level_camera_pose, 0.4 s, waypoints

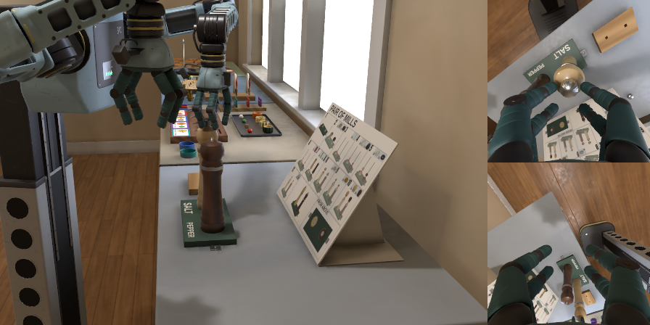R -160 200 873, 0 100 0, -95 0 32, 48, tips 18 -32 131, 19 32 131, -19 32 131, -19 -32 131. L -71 294 1234, 0 100 0, 43 0 90, 32, tips 19 24 131, 19 -24 131, -19 -24 131, -19 24 131. Base. Camera 542, 0 31 95, 100 -1 0
R460550468500600500405500532048t500500500i500500500m500500500r500500500 L482573559500600500543500590032t500500500i500500500m500500500r500500500 B500500500

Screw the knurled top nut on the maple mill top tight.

L482573559500600500543500590016t500491499i500509499m500509499r500491499
